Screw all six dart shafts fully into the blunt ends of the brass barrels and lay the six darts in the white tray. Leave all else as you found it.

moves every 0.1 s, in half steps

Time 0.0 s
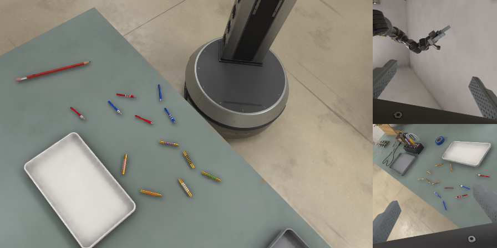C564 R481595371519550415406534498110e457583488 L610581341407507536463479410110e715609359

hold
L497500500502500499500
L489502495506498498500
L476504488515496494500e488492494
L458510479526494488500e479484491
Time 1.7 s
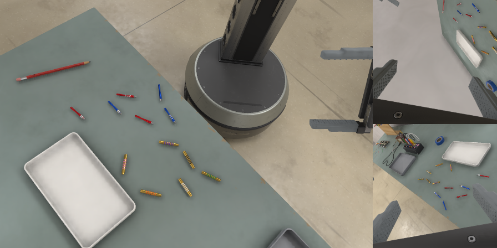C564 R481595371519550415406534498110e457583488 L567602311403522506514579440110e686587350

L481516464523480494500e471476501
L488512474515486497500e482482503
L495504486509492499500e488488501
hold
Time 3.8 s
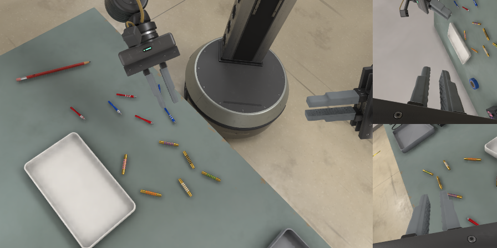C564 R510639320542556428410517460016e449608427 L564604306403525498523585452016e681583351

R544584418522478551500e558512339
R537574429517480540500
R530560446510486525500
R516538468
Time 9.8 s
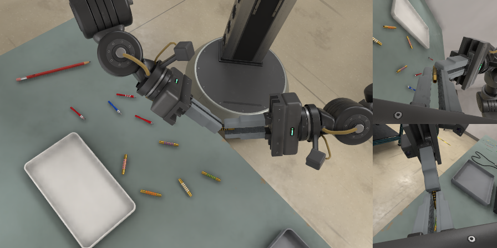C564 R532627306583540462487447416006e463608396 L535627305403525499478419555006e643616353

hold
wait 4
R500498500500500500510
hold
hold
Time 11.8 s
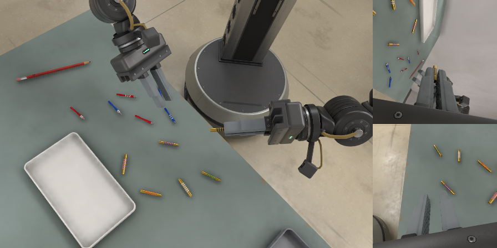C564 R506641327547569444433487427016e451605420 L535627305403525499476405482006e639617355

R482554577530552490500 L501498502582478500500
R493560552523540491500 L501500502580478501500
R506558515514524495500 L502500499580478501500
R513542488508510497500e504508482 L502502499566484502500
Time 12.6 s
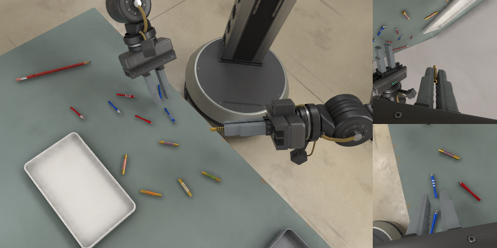C564 R506654334537574444417500445016e450606425 L535627305403525499484435426006e636618356

R502502499
R505510494
R511518487
R513522483
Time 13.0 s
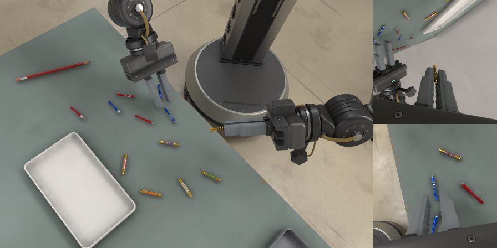C564 R508656332537574444417500445016e450607424 L535627305403525499484435426006e636618356

R513522483
R509518486
R506512491
R504506495498500501500
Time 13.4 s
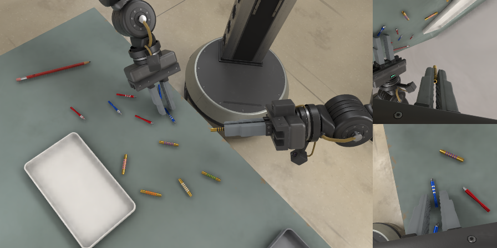C564 R509659330537574444417500445016e451609421 L535627305403525499484435426006e636618356

R503504498498500501484
hold
hold
hold
hold
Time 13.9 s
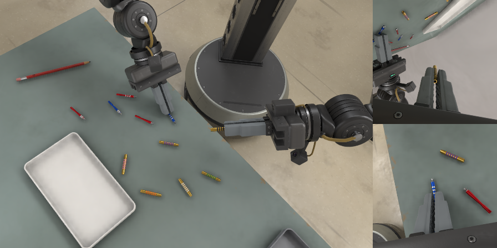C564 R510660329537574444417499445003e451609420 L535627305403525499484435426006e636618356

hold
R500474500496498501500
R500448497488492504500
R501428494467482506500
R502430489448472510500
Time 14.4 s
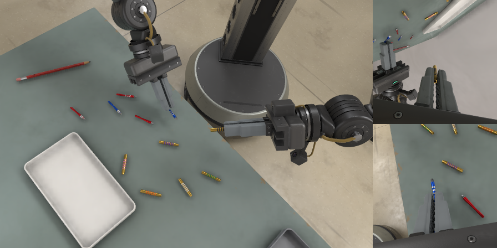C564 R510652329538570440420493441003e450607423 L535627305403525499484435426006e636618356

R500434483435464513500
R498438474432462512500
R497446465431460511500
R494452455432458512500
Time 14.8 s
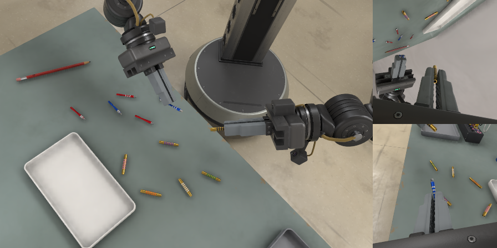C564 R510640324551544426438459433003e448608433 L535627305403525499484435426006e636618356

R490464443436454514500
R491474433441452518500
R510478426452452522500e523520416
R534478428463458527500
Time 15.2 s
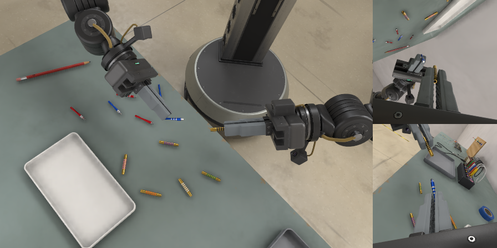C564 R509634312570522432465428440003e451613424 L534627305403525498484435426006e636618356

R556476452476472522500
R560482481489486513500
R542486499
hold
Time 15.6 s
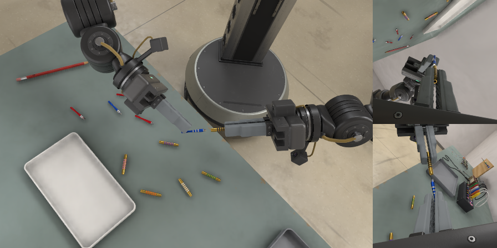C564 R518631306576523439480419445003e454612413 L535627305403525499484435426006e636618356

hold
hold
hold
R504498499
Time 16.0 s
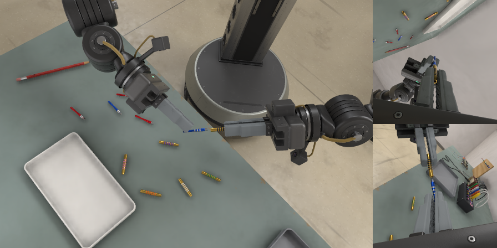C564 R519630306576523439480419445003e454612413 L535627305403525499484435426006e636618356

R506498498
hold
hold
R503500500
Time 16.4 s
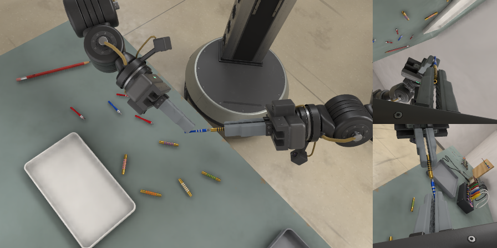C564 R520630306576523439480419445003e454612412 L535627305403525499484435426006e636618356

R506498501
R507498500
L500500500493502500500
R503498500504500499500 L500500500457510499500e514502495
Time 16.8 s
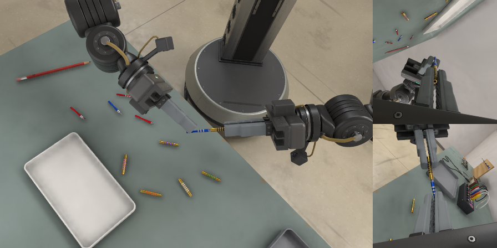C564 R520630306576523439480419444003e455612412 L535627305403525499484433428006e636618356

R501498502510498500500 L501500502416522500500
R503498500513496501500 L501500502390528498500
R503498500514496499500 L501500502383530499500
R502498499514496499500 L500500500383530499500
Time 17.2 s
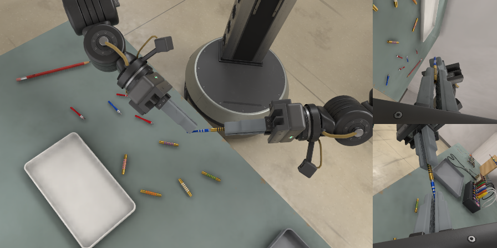C564 R521630306577528443482425437003e455611410 L535627305403525498476403494006e640618355

R501500502514496499500 L500500500382530497500
R500498500514496499500 L500498500382530497500
R501500502514498499500 L501500502382530497500
R502500499513498501500 L500500500383530499500
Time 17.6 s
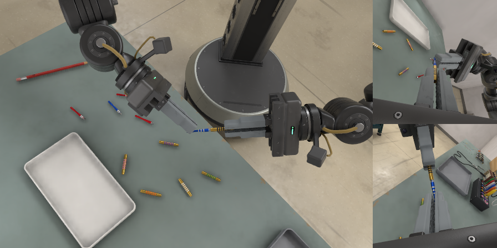C564 R521630306578534448483431430003e456609407 L535627305403525498481430568006e644616353

R502500499513496501500 L500500500383530499500e525480490
R502500499514496499500 L500498500383530499500
R502500499514496499500 L501498502384530497500
R503500500514496499500 L501500502383530499500
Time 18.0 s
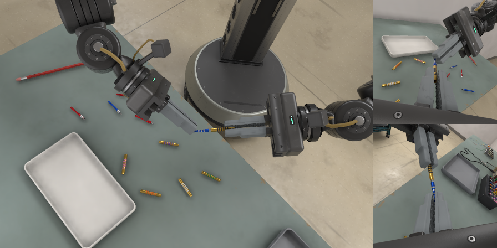C564 R521630305580538453485438423003e458607404 L535627305403525498498499600006e648612351

R500498500514496499500 L498498501383530499500
R500500500516498501500 L500500500383532499500
R502498499513498501500 L500498500383532499500
R502500499513496501500 L500500500381530500500
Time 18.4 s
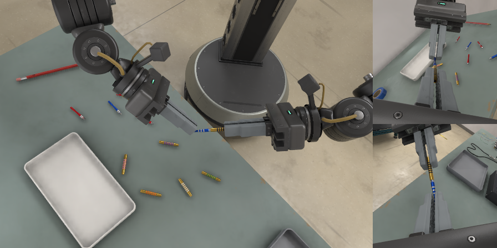C564 R521630305580543459487445417003e460604400 L535627305403525499517570569006e650608350

R502500499514496499500 L500500500381530500500
R502500499514496499500 L500500500383530499500e502466496
R502498499514498499500 L500498500383530499500
R501498502513496501500 L500500503383530499500
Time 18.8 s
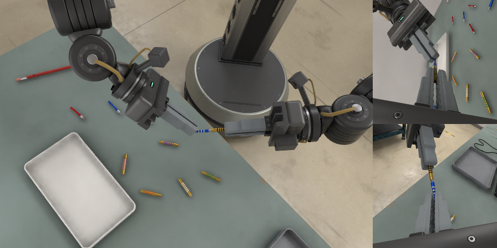C564 R521630305582546465489454412003e463601396 L535627305403525498525597495006e651602350

R500498500513496501500 L500500503383530499500
R502500499514496499500 L500500500383530499500
R502500499514496499500 L500500500383530499500
R500500500514496499500 L500500500384530497500
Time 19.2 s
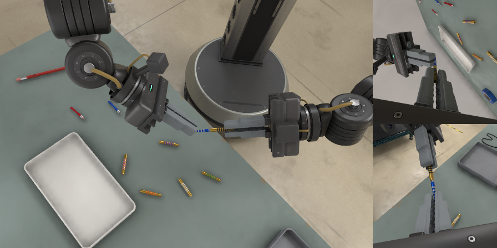C564 R521630305582549471491461408003e466598392 L535627305403525498519569431006e650597351

R500498500513498501500 L500498500384530497500
R502498499516498501500 L500498500382532497500
R502500499516496501500 L500500500383532499500e488496501
R502500499514496499500 L500500500384530500500
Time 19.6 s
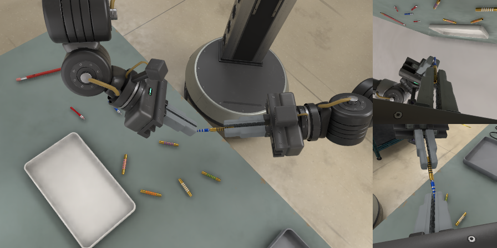C564 R521630305583552479494471404003e471593387 L535627305403525498499490401006e647594352

R502500499513496501500 L502500499384530500500e502504499
R503500500513496501500e525474480 L501500502380532498500e502502499
R501498502514496499500 L501498502383532499500e502504499
R500498500514498499500 L500498500383530499500e499500498
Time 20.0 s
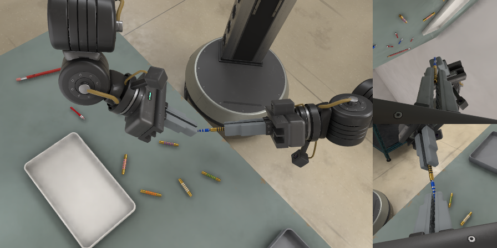C564 R521629305583553486497480402003e476589382 L535627305403525499481423439006e647594352

R500498500513498501500 L500500500390528498500
R500500500508498501500 L500500500426520500500
hold
hold
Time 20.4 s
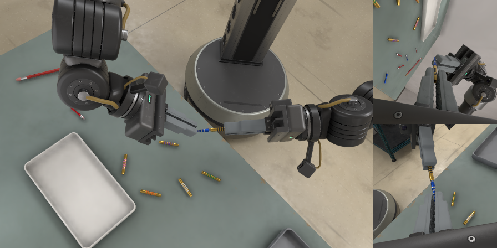C564 R521629305583554490497485401003e480585379 L535627305403525499476405479006e646594352

hold
R500500500500500500510
R502500499500500500509
hold
hold
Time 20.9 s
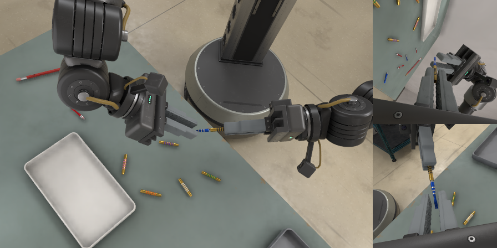C564 R521630305583554490498485401012e480585378 L535627305403525499476405479006e646594352

R500502500
R500508500e493502507
R502508499
R501506502
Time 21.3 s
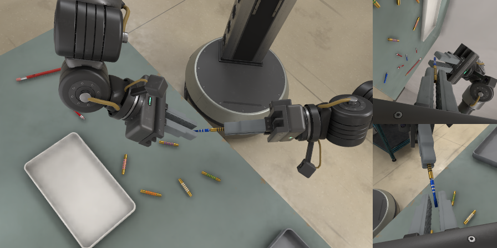C564 R521631305583554490498485401012e479586379 L535627305403525499476405479006e646594352

hold
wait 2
R500500500500500500488
hold
hold
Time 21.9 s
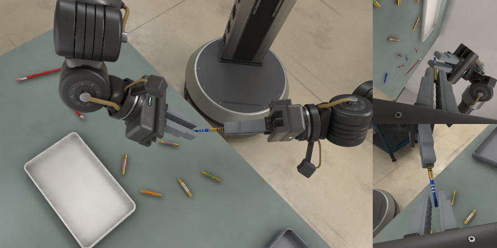C564 R521631305583554490497485401007e479586379 L535627305403525499476405479006e646594352

hold
hold
hold
L500500500500500500510
L500500500500500500507
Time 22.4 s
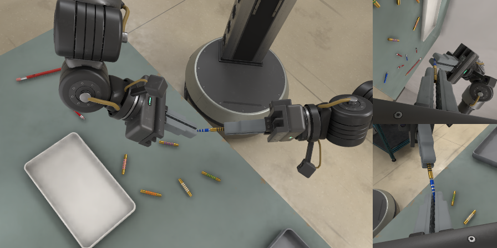C564 R521631305583554490497485401003e479586379 L535627305403525499476405479007e646594352

hold
hold
R500500500496500501500 L501500502523494501500
R500500500488502501500 L501500502567482501500
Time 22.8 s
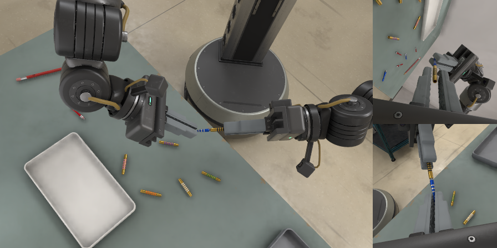C564 R521631305583555489497483401003e479586380 L535627305403525499477408470013e646594352

R500500500483504500500e454518538 L500500500604472501500
R500498500479506498500 L500498500619468500500
R500496500479506498500 L501500502620468502500
R500498500479506498500 L501498502622468501500
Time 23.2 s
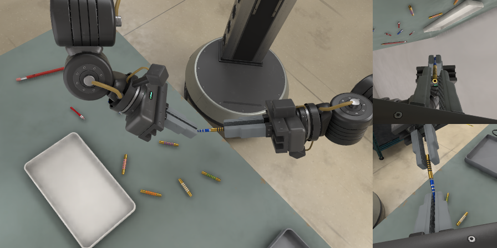C564 R521631305583552479494471405003e471590387 L534627305403525498491457410013e650597351

R500498500480506500500 L502500499623470502500
R500498500478506501500 L502498499620470502500
R498498501477506499500 L500502500622468501500
R501500502479506498500 L500500503619468500500
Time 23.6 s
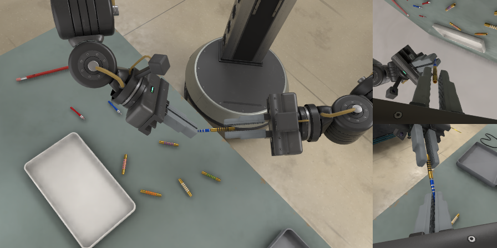C564 R521631305582548468491457410003e465595393 L535627305403525499511536407013e651603350

R500500500479506498500 L500498500622468501500
R500500500480506500500 L500500500620468502500
R500498500480506500500 L500500500620470502500
R501498502479506498500 L501500502620470502500
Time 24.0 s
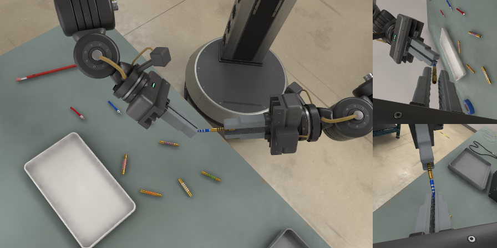C564 R521631305580543459487446417003e461599399 L535627305403525499524591466013e650608350

R501500502477504499500 L500498500620470502500
R500500500477504499500 L500498500622468501500
R500500500480506500500 L500500500619470500500
R500500500480506500500 L501500502619470500500
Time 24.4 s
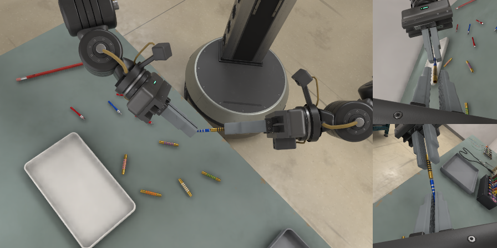C564 R521631305579536450484434426003e458603404 L535627305403525499521586547013e648613352

R500498500480506500500 L500500500620470502500
R500498500480504500500 L500500500620468502500
R500498500479506498500 L500500500622468501500
R500500500477506499500 L501500502619470500500
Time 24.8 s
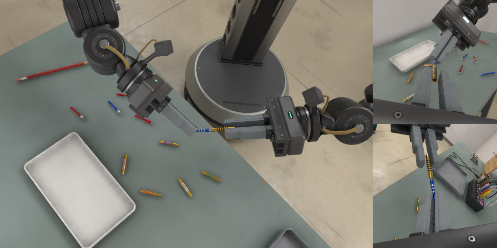C564 R521631304577529443481425437003e456606408 L535627305403525498504523597013e643617353

R501500502478506501500 L501498502619470500500
R500498500480504500500 L500500500620470502500
R501498502480504500500 L500498500620470502500
R500500500479506498500 L500500500620470502500
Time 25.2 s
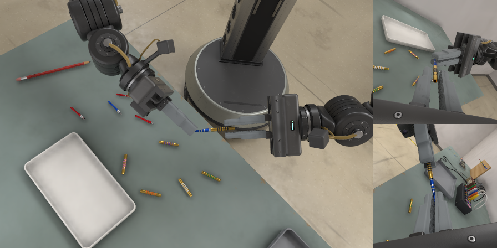C564 R521631304575520437480417448003e455609411 L535627305403525498485447583013e639618355

R500500500482504499500 L500500503596476499500
R500500500 L501500502554486500500
hold
L502500499
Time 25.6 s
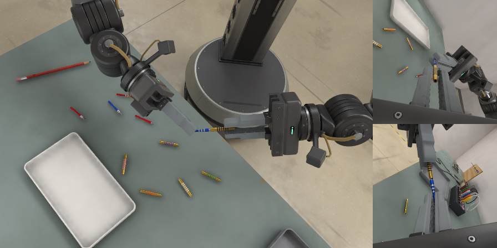C564 R521631304574516435478414454003e454611413 L535627305403525499479422559013e637618356

L500500500500500500487
hold
hold
hold
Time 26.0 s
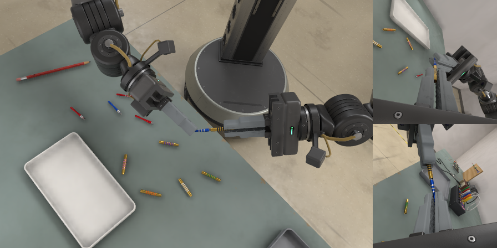C564 R521631304574516435478414454003e454611413 L534627305403525499479422559005e636618356

R501500502504500499500 L502498499476506500500
R501500502513498501500 L502498499433518499500
R501500502518496501500 L502498499396526499500
R500500500520494500500 L502498499380530498500
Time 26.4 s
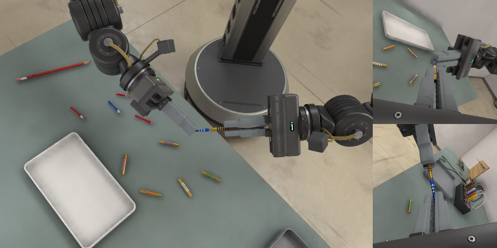C564 R521631305575522438479418447003e454610412 L534627305403525498488458590005e638617355

R500500500520494500500 L502500499378530499500
R500500500520494500500 L502498499378532499500
R501500502520494500500 L501500502380532498500
R501500502522496499500 L501498502380530498500
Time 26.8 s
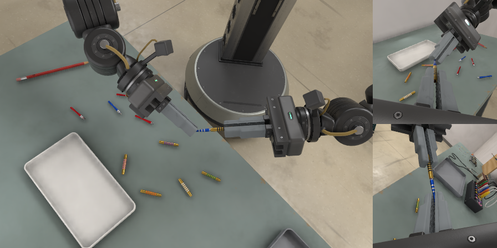C564 R521631305578530445482426435003e456607409 L535627305403525499508537593006e642616354

R501500502522496499500 L501500502380530498500
R502498499521496502500 L502498499380530498500
R502500499520494500500 L502500499380532498500
R500500500520494500500 L500500500380532498500
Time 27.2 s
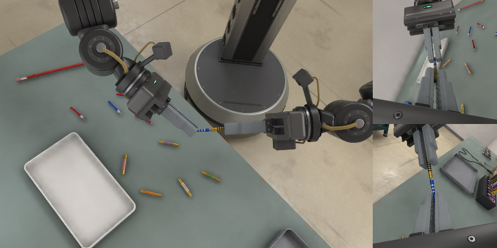C564 R521631305580537452485436425003e458604405 L535627305403525499523591535006e647614352

R500500500520496500500 L501500502378530499500
R500498500521496502500 L501498502378530499500
R503498500520496500500 L503500500380532498500
R500498500522496499500 L502498499379532497500
